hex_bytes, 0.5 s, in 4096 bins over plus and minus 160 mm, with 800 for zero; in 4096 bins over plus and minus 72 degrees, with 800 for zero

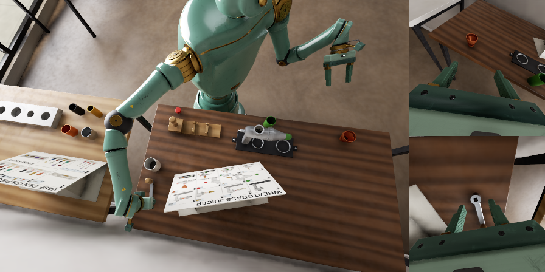R -307 893 -37, -1 100 1, -100 -1 -3, 50. L 563 779 483, 16 57 -80, -98 1 -19, 80. Base. Camera 949, -5 96 29, 100 5 0

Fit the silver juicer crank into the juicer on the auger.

81B7E99DF8098057F68BA7FE8027FD800800800459800800800
